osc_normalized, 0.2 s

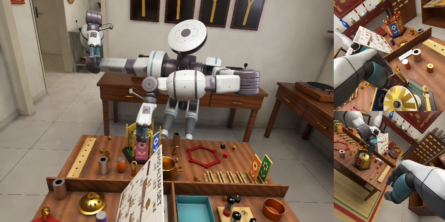R 422 -477 1154, 0 0 -100, 94 34 0, 24, tips 21 35 153, 30 80 155, 6 81 154. L 727 -98 900, -1 -5 -100, -98 -21 2, 1, tips 21 -47 153, 31 -68 154, 6 -68 152. Base. Camera 1547 155 1475, -88 -15 -44, -21 97 8

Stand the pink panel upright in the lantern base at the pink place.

[0.000, 0.000, 0.000, 0.000, 0.000, 0.000, 0.59, 0.000, 0.000, 0.000, 0.000, 0.000, 0.000, 0.000, 0.000, 0.000, 0.000, 0.000, 0.000, 0.000, 0.000, 0.000, 0.94, -0.007, 0.097, 0.019, 0.000, -0.059, 0.014, 0.001, -0.054, 0.017, 0.000, 0.000, 0.000]
